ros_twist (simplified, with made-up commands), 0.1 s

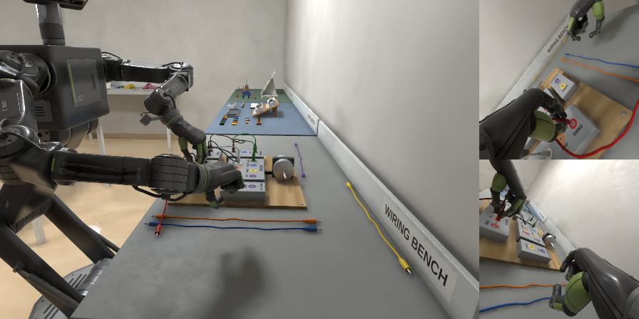R 594 -304 84, 26 40 -88, 48 74 48, 14, tips 17 27 106, 17 68 108, 7 43 74, -10 41 66, -22 39 60. L 468 -78 86, 9 9 -99, -96 27 -6, 3, tips 15 -37 124, 24 -55 125, 7 -55 126, -10 -42 56, -22 -42 51. Base. Camera 668 -950 407, -6 94 -33, 100 7 0

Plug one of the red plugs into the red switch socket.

right_twist: {linear: {x: 0.000, y: 0.000, z: 0.000}, angular: {x: 0.00, y: 0.00, z: 0.00}}
right_gripper: {position: 0.014}
right_thumb: {thumb_x: 0.000, thumb_y: 0.000, thumb_z: 0.000}
right_index: {index_x: 0.000, index_y: 0.000, index_z: 0.000}
right_middle: {middle_x: 0.000, middle_y: 0.000, middle_z: 0.000}
right_ring: {ring_x: 0.000, ring_y: 0.000, ring_z: 0.000}
right_little: {little_x: 0.000, little_y: 0.000, little_z: 0.000}
left_twist: {linear: {x: 0.002, y: -0.009, z: -0.027}, angular: {x: 0.12, y: 0.04, z: 0.00}}
left_gripper: {position: 0.000}
left_thumb: {thumb_x: 0.000, thumb_y: 0.000, thumb_z: 0.000}
left_index: {index_x: 0.000, index_y: 0.000, index_z: 0.000}
left_middle: {middle_x: 0.000, middle_y: 0.000, middle_z: 0.000}
left_ring: {ring_x: 0.000, ring_y: 0.000, ring_z: 0.000}
left_little: {little_x: 0.000, little_y: 0.000, little_z: 0.000}
cmd_vel: {linear: {x: 0.000, y: 0.000}, angular: {z: 0.00}}
